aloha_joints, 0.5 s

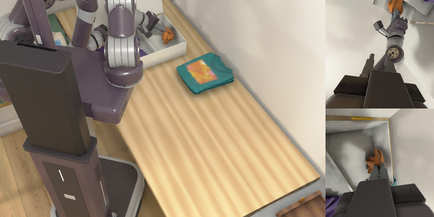R joints -17 53 48 50 -85 42 49, 587 -187 79, 48 -56 -68, 45 -51 73, 7. L joints -41 45 43 113 5 -112 -168, 396 -77 235, 80 -59 0, 58 79 -17, 32. Torso joints 776. Base. Camera -839 -555 1313, 61 16 -78, 25 -97 0
[-0.712, 0.791, 0.752, 1.980, 0.082, -1.949, -2.937, 0.34, -0.293, 0.916, 0.844, 0.877, -1.475, 0.741, 0.851, 0.08, 0.776, 0.000, 0.000, 0.000]

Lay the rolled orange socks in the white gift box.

[-0.712, 0.792, 0.752, 1.980, 0.082, -1.950, -2.937, 0.34, -0.303, 0.957, 0.851, 0.844, -1.496, 0.754, 0.885, 0.05, 0.776, 0.000, 0.000, 0.000]
